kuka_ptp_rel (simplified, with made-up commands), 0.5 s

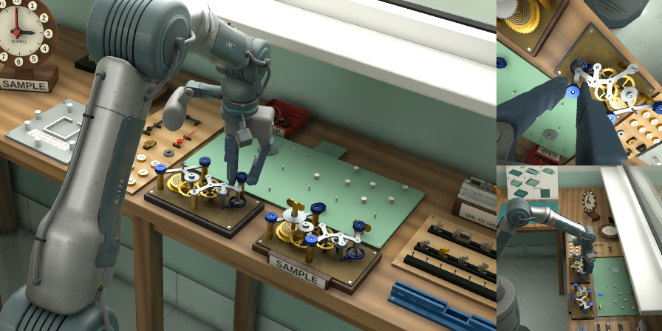R joints 6 28 96 0 56 -14, 587 -57 47, 0 0 -100, -14 99 0, 20. Torso joints 25. Base. Camera -617 -439 934, 79 24 -56, 32 -95 5

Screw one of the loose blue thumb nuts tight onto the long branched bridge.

PTP_REL {A1 0.24, A2 0.48, A3 -0.82, A4 -0.04, A5 -0.04, A6 36.08}
GRIP(0.0)
